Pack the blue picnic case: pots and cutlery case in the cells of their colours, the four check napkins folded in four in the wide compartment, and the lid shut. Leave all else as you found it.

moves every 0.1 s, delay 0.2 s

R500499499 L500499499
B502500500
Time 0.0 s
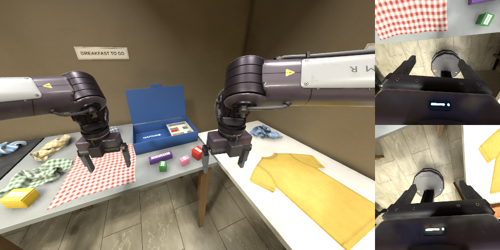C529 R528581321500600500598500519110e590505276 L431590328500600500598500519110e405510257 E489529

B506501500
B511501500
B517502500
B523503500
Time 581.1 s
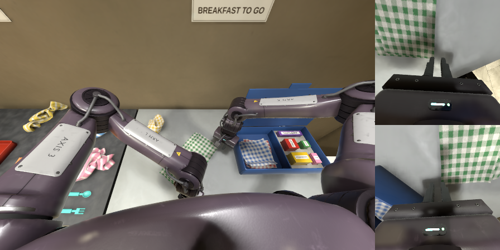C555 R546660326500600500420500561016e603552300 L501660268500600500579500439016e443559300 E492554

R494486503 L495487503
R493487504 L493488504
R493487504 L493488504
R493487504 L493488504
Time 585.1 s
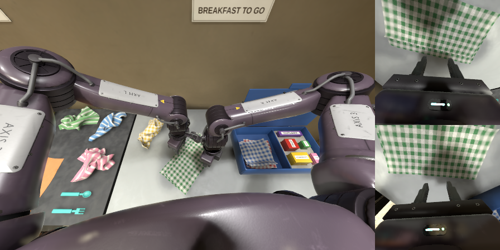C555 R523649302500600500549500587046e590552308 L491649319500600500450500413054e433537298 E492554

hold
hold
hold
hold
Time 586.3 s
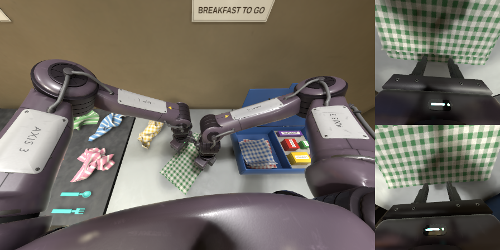C555 R519660301500600500561500579046e584558311 L493660321500600500439500421054e438544299 E492554

R499509499 L499510499
hold
hold
hold
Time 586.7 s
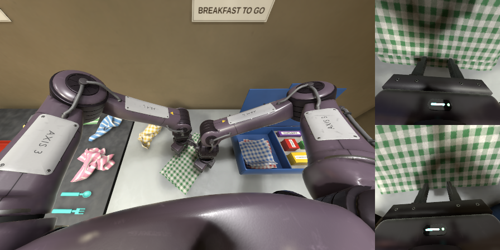C555 R519667301500600500561500579046e583561311 L493667321500600500439500420054e440549300 E492554

hold
hold
R500501499 L500500500
R500502499 L500502499
R499502499 L499503498
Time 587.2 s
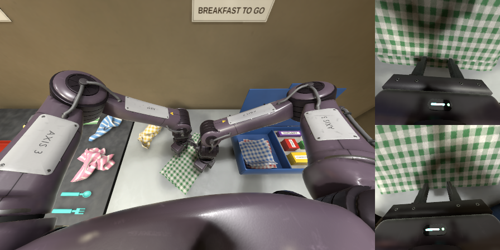C555 R519667301500600500561500579046e583561311 L492667321500600500439500420054e440549300 E492554

R499502499 L499502499
L499503499
R500503499
hold
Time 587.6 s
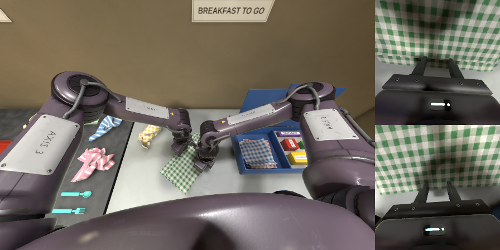C555 R519668301500600500561500579046e583562311 L493668322500600500440500420054e440550300 E492554

hold
R500502499500500500497 L499503499500500500497
hold
hold
L499502499500500500497
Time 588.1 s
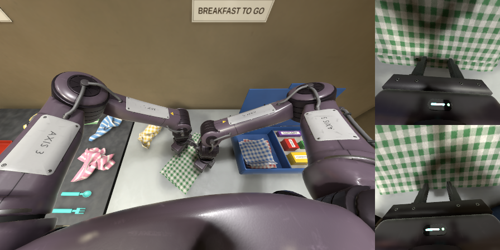C554 R519668302499600500561500579046e583562311 L493668322500600500439500420054e440550300 E492554

hold
R499503499 L499503498500500500497
hold
R500502499500500499497 L499502498500500501497
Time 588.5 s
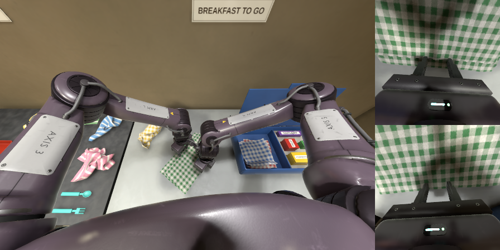C555 R519668301499600500561500579044e583562311 L493668322500600500439500420048e440550300 E492554

hold
R500502500500500500497 L499503499500500500497
hold
R500502499500500499497 L498503498500500500497
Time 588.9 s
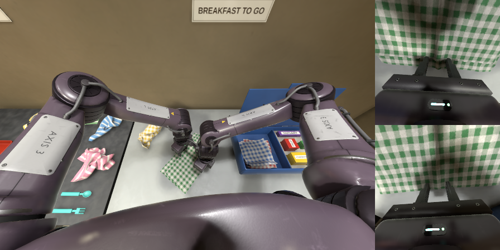C555 R519668301500600500561500579038e583562311 L493668322500600500439500420042e441550300 E492554

hold
R500502499500500500497 L499503499500500500497
hold
R501502499500500500497 L499502499500500501497
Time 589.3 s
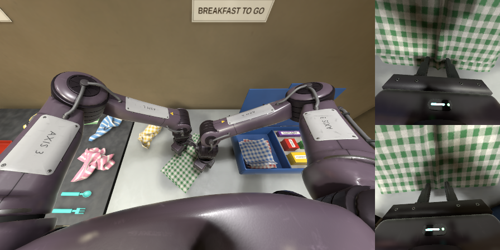C555 R519668301500600500561500579033e583562311 L493668322500600500439500420037e440550300 E492554

hold
R500502499500500499497 L499503498500500500497
R500502499 L498503498
R500502499500500500497 L498503498500500500497
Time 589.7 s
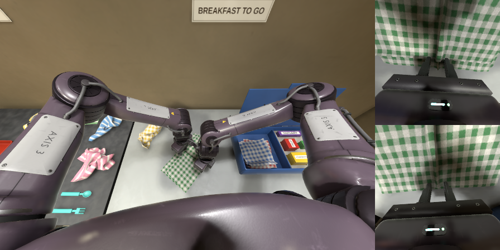C555 R519668301500600500561500579028e583562311 L493668322500600500439500420032e440550300 E492554

hold
R501502499500500499497 L499503499500500501497
hold
R500503500500500500497 L499502498500500500497
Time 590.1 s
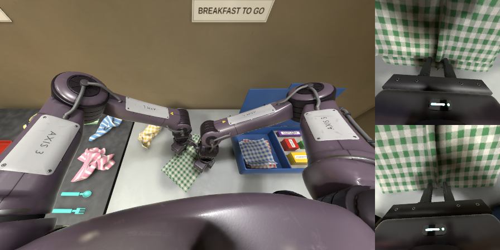C554 R519668301500600500561500580024e583562311 L493668322500600500439500420027e440550300 E492554

hold
R501503499500501499497 L499503499500500500497
R500502499
R500502499500500500497 L498503498500500500497
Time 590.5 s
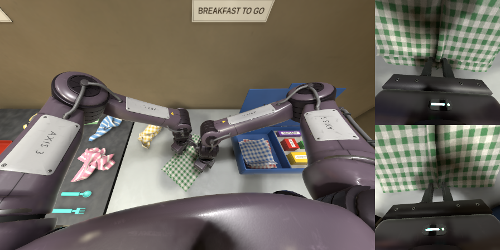C554 R519668302500600500561500579020e583562311 L493668322500600500439500420022e440550300 E492554

hold
R501503500500500500497 L499503499500500501497
hold
R500503499500500499497 L499503499500500500497
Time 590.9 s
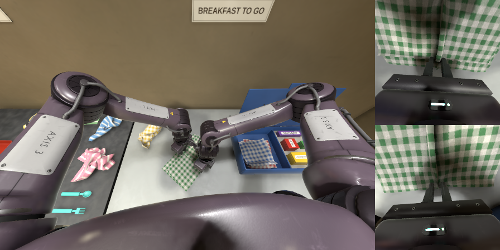C554 R519668301499600500561500579015e583562311 L493668322500600500439500421017e440550300 E492554

hold
R500503499500500499497 L498503498500500500497
hold
R501502500500500500497 L499503499500500501497
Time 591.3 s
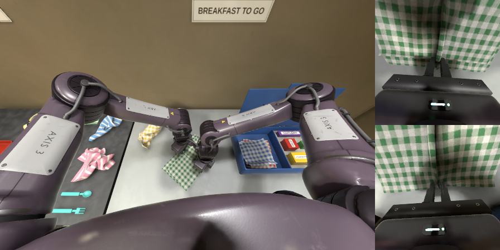C554 R519668301500600500561500579012e583562311 L493668322500600500439500421012e440550300 E492554

hold
R501503499
hold
R501503499500500499497
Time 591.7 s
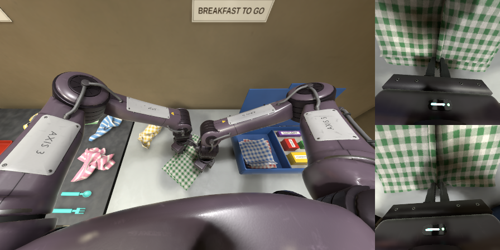C554 R519668302500600500561500580010e583562311 L493668322499600500439500421011e441550300 E492554

hold
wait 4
L498503498500500500495
L498503498500500500495
L499503499500500500495
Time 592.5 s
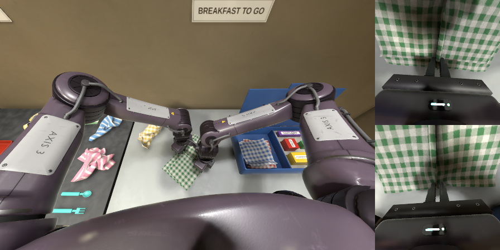C554 R519668302500600500561500580009e583562311 L493668322499600500439500421011e441550300 E492554

hold
hold
hold
hold
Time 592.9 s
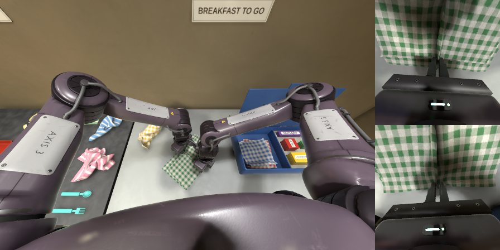C554 R519668301500600500561500580009e583562311 L493668322500600500439500421004e440550300 E492554

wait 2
R501495499 L499495499
R501487499 L499487498
R500482500500501500500 L499482499
R500480498500501500495 L499480498
R499479498 L499479498
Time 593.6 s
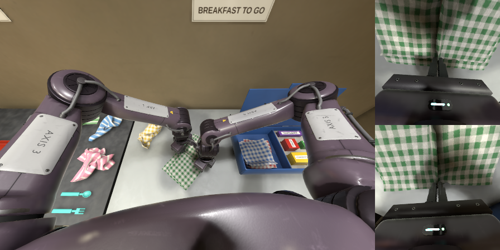C555 R520665301500600500561500579004e584561310 L493665322500600500439500421004e439548300 E492554

R499479499 L500478498
R500478499 L500478499
R499478499 L499478500
R499478499e501485500 L499478499e497485497
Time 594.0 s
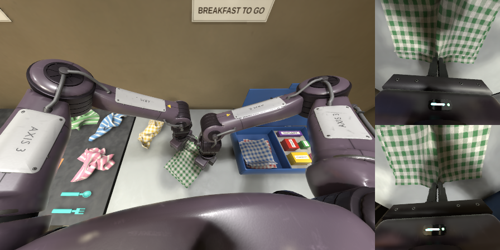C555 R520656301500600500561500579004e586556310 L493656321500600500439500421004e437542299 E492554

R500479499 L499479498e498485497
R500487499 L499487498
hold
hold
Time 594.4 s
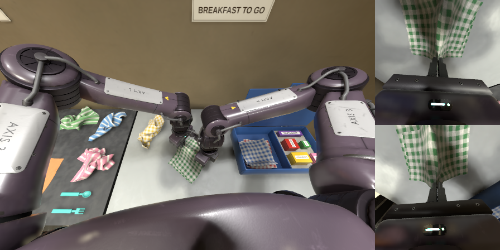C555 R520646301500600500561500579002e587550310 L493646321500600500439500421004e435535298 E492554

L500500500
hold
hold
hold
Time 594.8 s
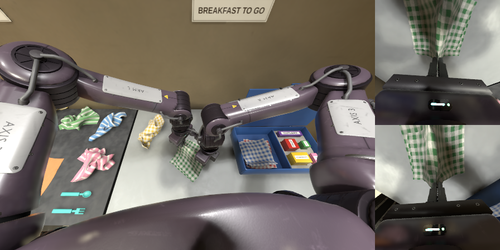C555 R520646301500600500561500579002e587550310 L493646321500600500439500421004e435535298 E492554

R499488499e498488500 L499488499
R499477499e499476499 L499478499
R499474498e499472498 L499474498
R499474498e499473496 L499474498
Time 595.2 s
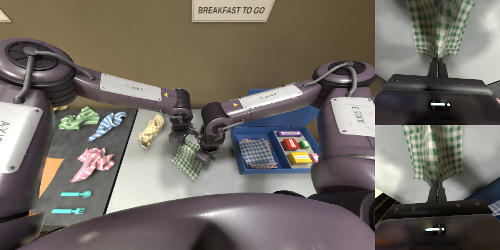C555 R520642301500600500561500579002e587547310 L493642321500600500439500421004e434534297 E492554

R499474499e501477495 L499474499
R499475499e501478494 L498475498
R498475501e500475493 L498475499
R497476503500498500500e500479493 L495476499500499500500
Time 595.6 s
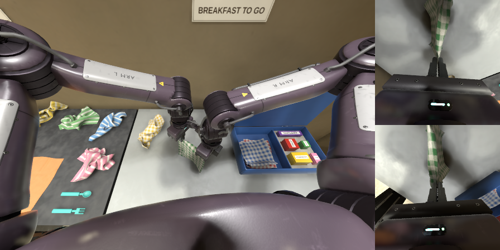C555 R520631301500600500561500579002e587536308 L493631321500600500439500421004e432527295 E492554

R495476508499492500500 L491476500500493499500
R493477514500486500500e496482495 L487478502500486500500
R491479518500483500500e491476494 L483479502500483500500
R490480520500483500500 L481479502500483500500
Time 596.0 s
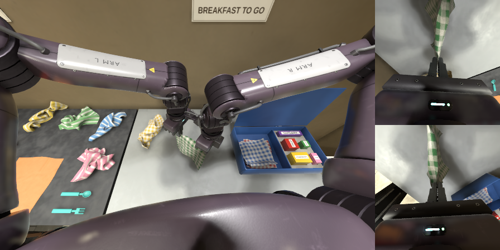C555 R518620304500600499555501584002e587526305 L490620322500600500446500416004e428521292 E492554

R489480521500483500500 L481480502500483500500
R490481521501483500500 L483481502500483500500
R489483521501483500500 L483483502500483500500
R488485521500483500500 L484485502500483500500e491490491
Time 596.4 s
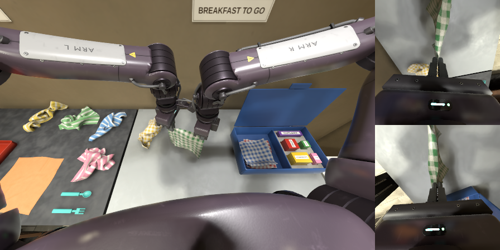C555 R514611314500600499530501595002e584518303 L482611323500600500470500405004e421518288 E492554

R487486521500483500500 L484487502500483500500e495486490
R487487522501483500500 L485487502500483500500e494491491
R487488522501483500500 L485487502500483500500e492496493
R488488520501484500500 L486488501500484500500e494495493
